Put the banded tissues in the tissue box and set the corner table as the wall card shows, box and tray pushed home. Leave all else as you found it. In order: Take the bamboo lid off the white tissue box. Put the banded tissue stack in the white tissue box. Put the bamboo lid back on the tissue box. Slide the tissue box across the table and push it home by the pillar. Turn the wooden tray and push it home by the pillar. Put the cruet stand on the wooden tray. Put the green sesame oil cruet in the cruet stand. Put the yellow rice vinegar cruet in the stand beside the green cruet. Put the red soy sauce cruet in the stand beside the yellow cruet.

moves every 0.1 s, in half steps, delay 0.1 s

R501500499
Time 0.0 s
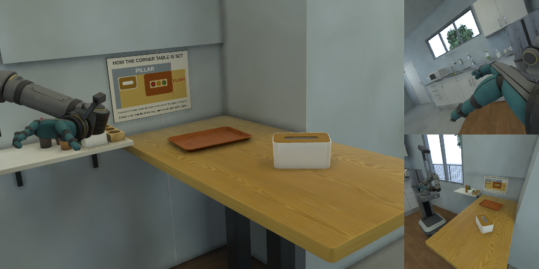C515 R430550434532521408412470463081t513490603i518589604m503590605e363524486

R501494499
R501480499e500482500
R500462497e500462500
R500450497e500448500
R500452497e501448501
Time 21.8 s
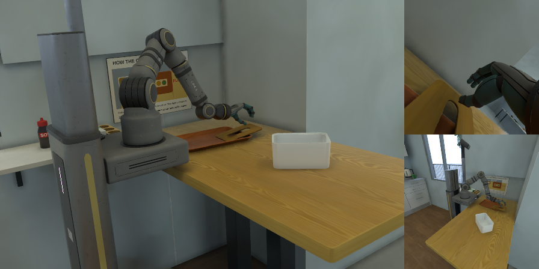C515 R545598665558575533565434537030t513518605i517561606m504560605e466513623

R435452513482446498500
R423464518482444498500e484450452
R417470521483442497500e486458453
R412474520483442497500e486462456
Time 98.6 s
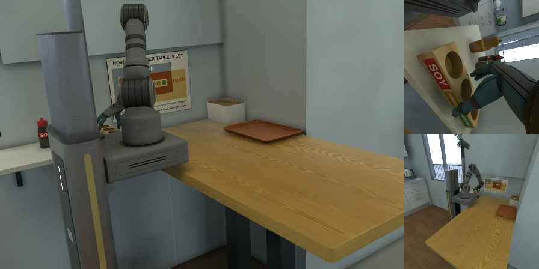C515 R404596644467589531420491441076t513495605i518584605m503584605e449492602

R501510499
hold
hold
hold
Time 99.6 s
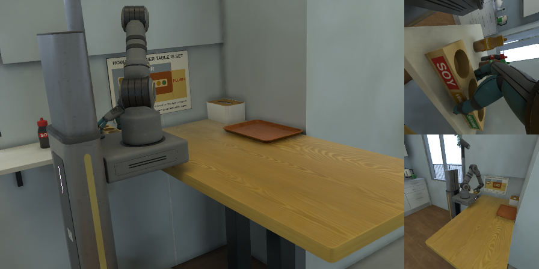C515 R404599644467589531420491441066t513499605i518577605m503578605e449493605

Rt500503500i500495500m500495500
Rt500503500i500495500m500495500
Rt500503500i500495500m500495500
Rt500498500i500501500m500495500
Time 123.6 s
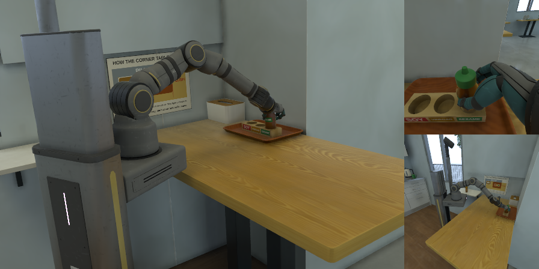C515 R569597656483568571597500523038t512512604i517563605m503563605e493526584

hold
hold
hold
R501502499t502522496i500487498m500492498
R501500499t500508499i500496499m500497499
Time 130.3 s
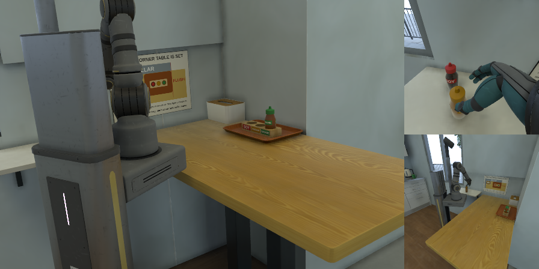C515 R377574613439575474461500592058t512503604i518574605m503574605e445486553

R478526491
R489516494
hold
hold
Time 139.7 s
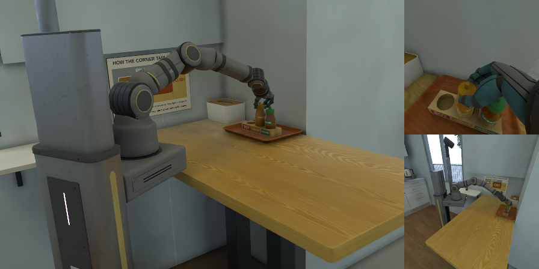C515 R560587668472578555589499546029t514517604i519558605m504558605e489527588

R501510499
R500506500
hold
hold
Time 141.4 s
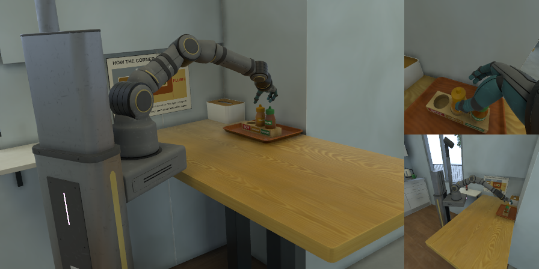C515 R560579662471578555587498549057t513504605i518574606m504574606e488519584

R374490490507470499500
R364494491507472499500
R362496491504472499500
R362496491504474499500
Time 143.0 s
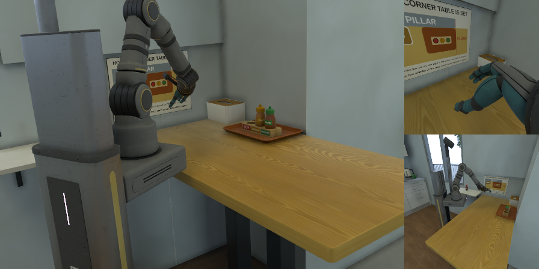C515 R470574652444573539546488588058t513504605i518575606m504574606e460489562

R366492478501476501500
R366490475500478503500
R366490475500478503500
R368490474499478501500
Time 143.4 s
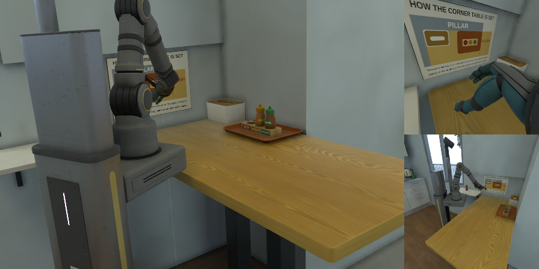C515 R447573648439572532534488593058t513504605i518575606m504574606e455487557

R369488473499476501500
R368488471499476501500
R369486470499476501500
R368486468497476500500
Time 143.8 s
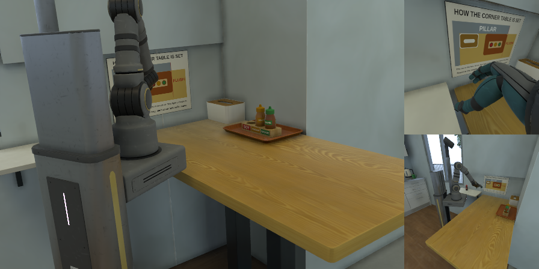C515 R423571643434572523521489597058t513504605i518575606m504574606e451486553

R369486467494476500500
R369484467494476500500
R369484467494476500500
R371484466494474500500
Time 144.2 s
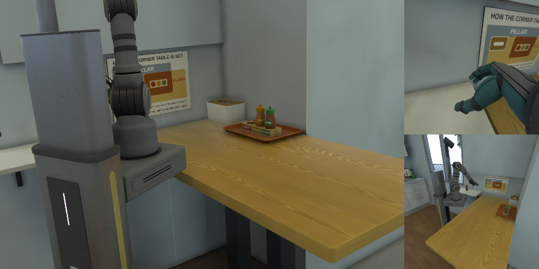C515 R400569637432573512508491599058t513504605i518575606m504574606e448485551

R369484464493474498500
R371486466493474498500
R379492469493474496500
R393498472493476496500
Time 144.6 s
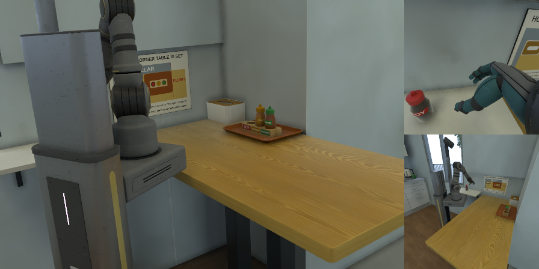C515 R378567630432574499492495600058t513504605i518575606m504574606e445486553

R418504481493478496500
R444508487494484497500
R470508495
hold
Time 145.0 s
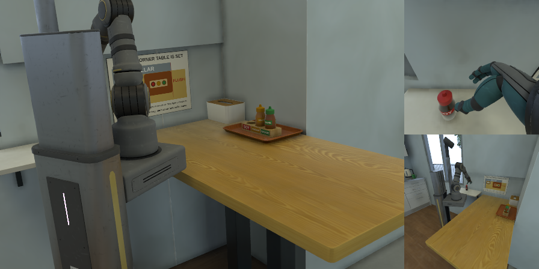C515 R362567626436575487479499598058t513504605i518575606m504574606e443488560

hold
hold
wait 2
R504498499
R506498500
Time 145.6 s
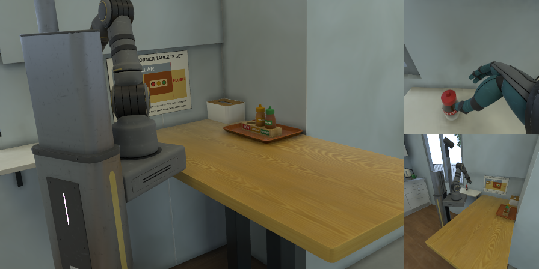C515 R360568625436575486478500598058t513504605i518575606m504574606e442488562

hold
hold
hold
R493508496
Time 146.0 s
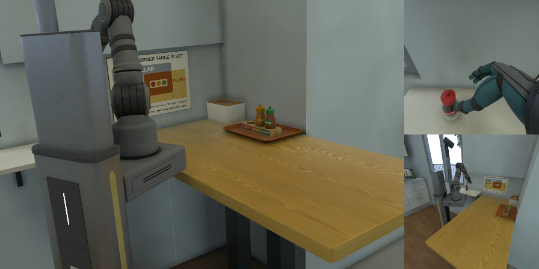C515 R360568625436575486478500598058t513504605i518575606m504574606e442488562

R483516491499498501500
R468530486
R461536485
R459538483
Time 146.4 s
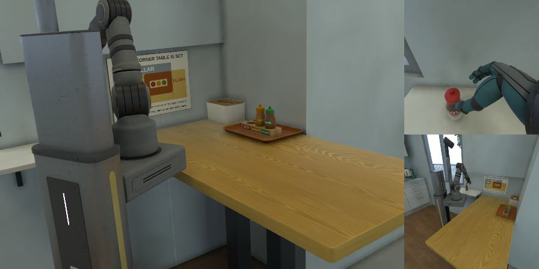C515 R357571624436575485477500597058t513504605i518575606m504574606e440489563

R465536486
R472532491
R478526494
R486518497
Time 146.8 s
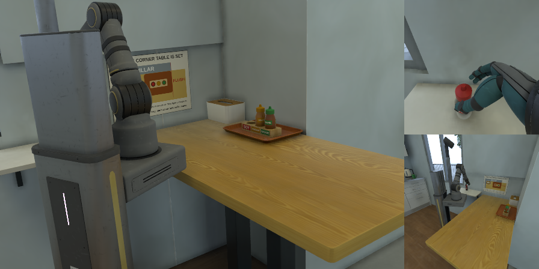C515 R350578622436575484477500597058t513504605i518575606m504574606e433491565

hold
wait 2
Rt500502500i500498500m500497500
Rt500504500i500496500m500495500
Rt500504500
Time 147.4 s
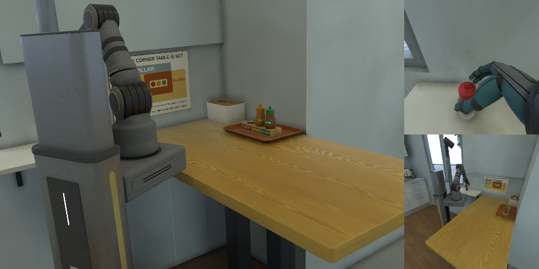C515 R349580621436575485477500597058t513504605i518574606m504574606e430493565

Rt500504500i500496500m500495500
Rt500504500i500496500m500495500
Rt499504500i500495500m500495500
Rt499504500i500495500m500494500
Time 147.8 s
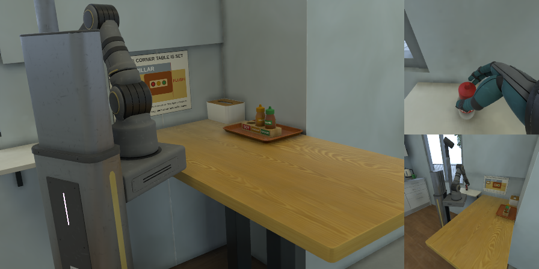C515 R349580621436575485477500597047t513508605i518569606m504567606e430493565

Rt500504500i500495500m500494500
Rt500504500i500494500m500494500
Rt500504500i500494500m500494500
Rt500504500i500494500m500499500
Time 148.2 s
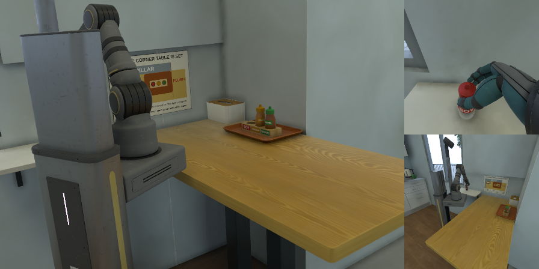C515 R349580621436575485477500597036t513513605i518563606m504561606e430493565

Rt500500499i500494500
Rt500501499i500498499m500498499
Rt501511498i500493498m500494498
Rt502523495i499488496m500491497
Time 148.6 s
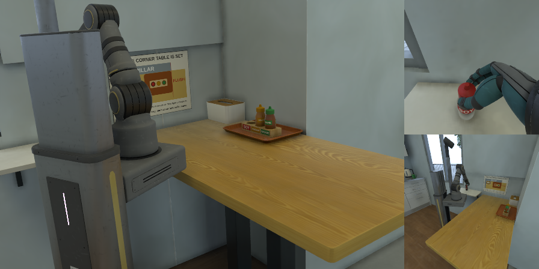C515 R349580621436575485477500597033t513513604i518558606m504559606e430493565

Rt503529492i499483495m500490497
R503494500
R503482500t502527492i499483494m500490496
R504464502
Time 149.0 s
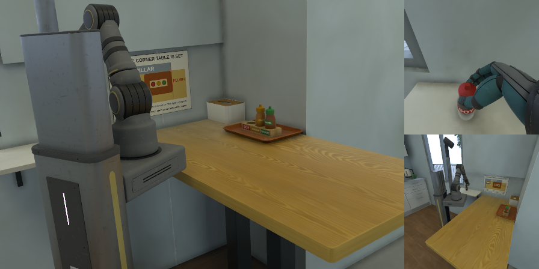C515 R349580621436575485477500597029t513516604i518557605m503558605e430493565

R514442509500510500500
R528428521500520500500
R556424538500532500500
R579428554500538500500
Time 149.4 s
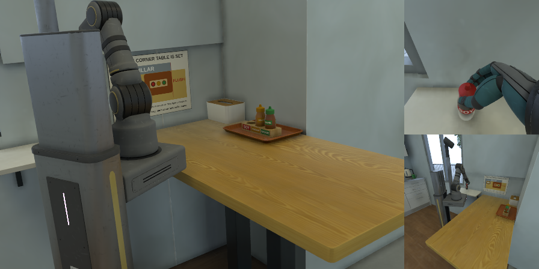C515 R351572623435575488482500598029t513516604i517557605m503557605e434490562

R602438566500540500500
R611448571500538500500
R618458572500536500500
R621466572500536500500
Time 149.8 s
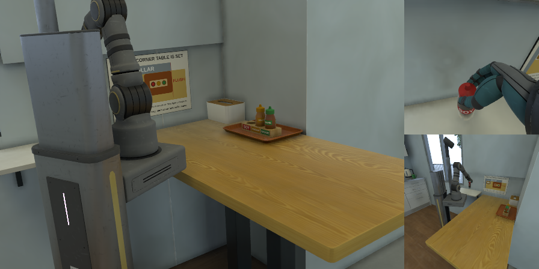C515 R365561633434575502504500600029t513516604i517557605m503557605e439487554

R624472570500534500500
R624476567500532500500
R629480565500530500500
R629482563500528500500
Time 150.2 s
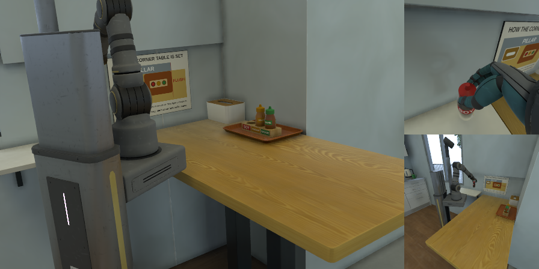C515 R385556646436575516524500597029t513516604i517557605m503557605e444486552

R631486560500528500500
R634488557500526500500t501528492m501490497
R634492554500526500500
R636494553500524500500
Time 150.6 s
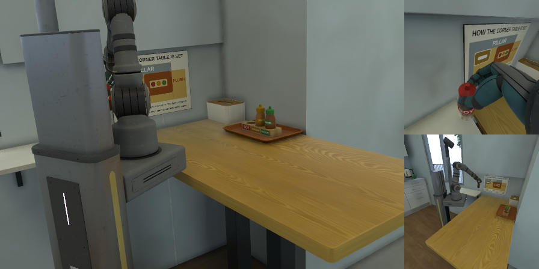C515 R407554657440575526540500592029t512516604i517557605m503557605e447485552

R636498547500524500500
R637498546500524500500
R639500542500524500500
R638502540500522500500
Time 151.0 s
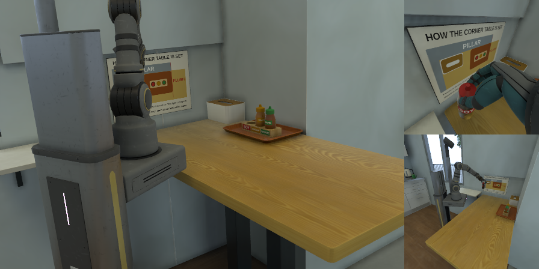C515 R430553666444575534553501585029t511516604i517557605m503558605e451486556

R639504536500522500500
R638506535501522499500
R641508532501522499500
R641510529500520500500
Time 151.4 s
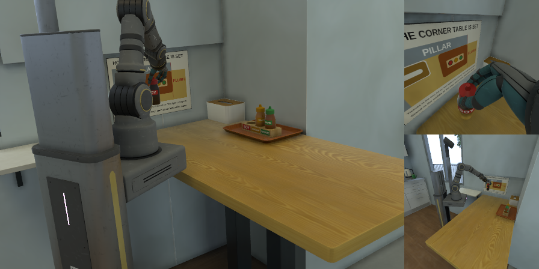C515 R453554673449575541564501577029t511516604i517557605m503558605e456488561

R641512526500520500500
R640514522500520500500
R640516519501520499500
R640518516500518500500
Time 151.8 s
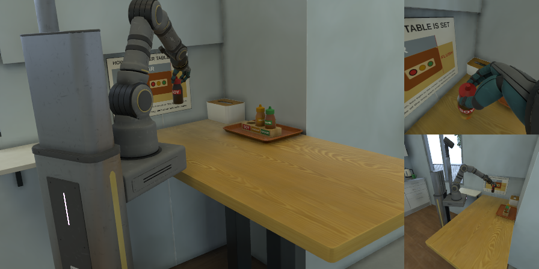C515 R477556678454575547572501569029t511516604i517557605m503558605e464491567

R640520513500518500500
R638522512500516500500
R640524508501516499500t504528492
R638526506501516499500
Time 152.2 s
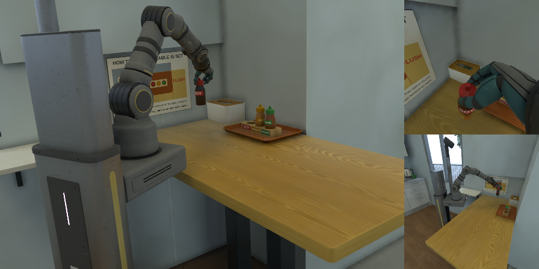C515 R501560681459576551579501561029t511516604i517557605m503558605e472497572

R640530502501518499500
R637536499500518500500
R634542496501516501500
R630548495500514500500
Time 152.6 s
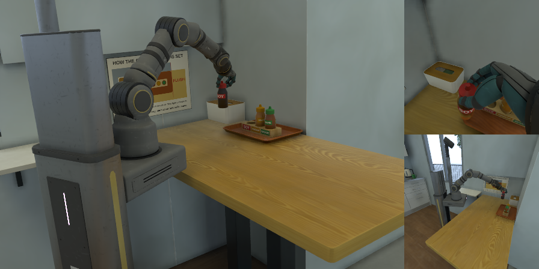C515 R525565682465576555585501553029t512516604i517557605m503558605e482506577

R618554493501514499500
R601556493501514499500
R571554493501512499500
R543546495500508500500
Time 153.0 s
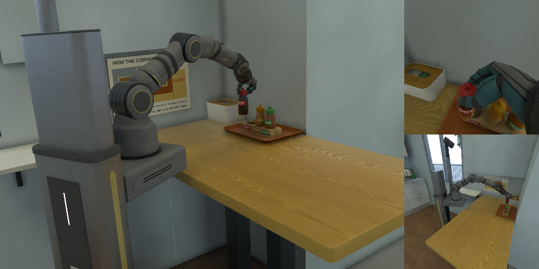C515 R546574682469576558589501546029t512516604i517557605m503558605e491519582

R518530499
R507512499
hold
hold
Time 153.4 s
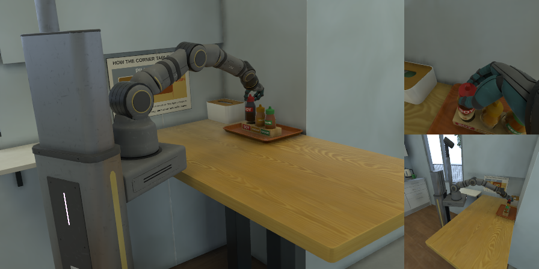C515 R552580681471576559590501543029t512516604i517557605m503558605e493525583

hold
hold
R497498500
hold
hold
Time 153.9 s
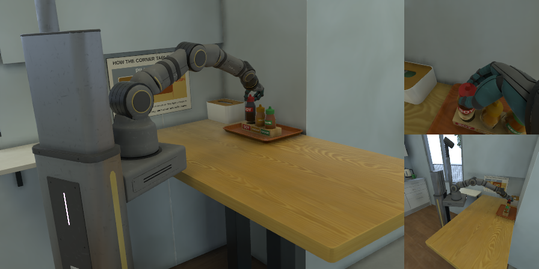C515 R551580681471576559590501543029t512516604i517557605m503558605e493525583

R499498499
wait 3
R501500499
R503504500499500499500
R504508499497500497500
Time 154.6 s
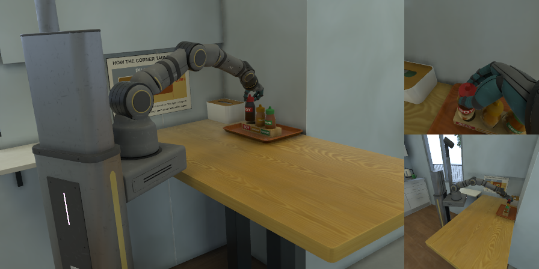C515 R551580681471576559590501543029t512516604i517557605m503558605e493525583

R503512500496500498500
R503512500496500498500
R501512501
R501512499
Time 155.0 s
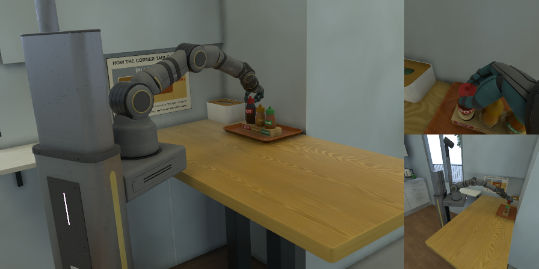C515 R552583682472577557590501543029t512516604i517557605m503558605e493526584

R500514497
R500514497
R501512499
R500512500
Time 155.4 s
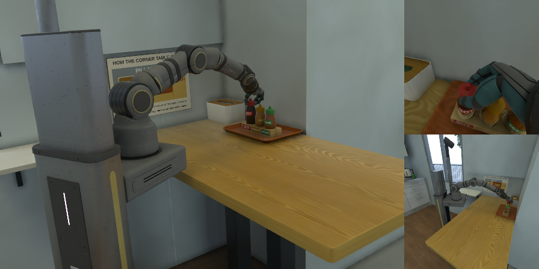C515 R552585681472577557590500543029t512516604i517557605m503558605e493527584

R500512500
R500512500
R501512499
R501512499
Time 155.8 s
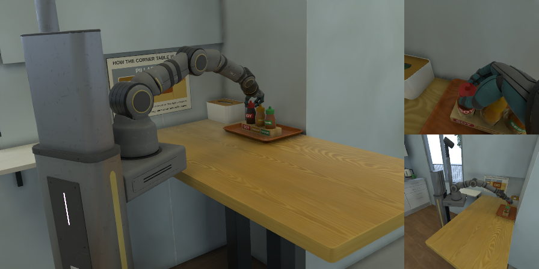C515 R552587682472577557590500543029t512516604i517557605m503558605e494529584

R499510499
R499506499
hold
R501498499
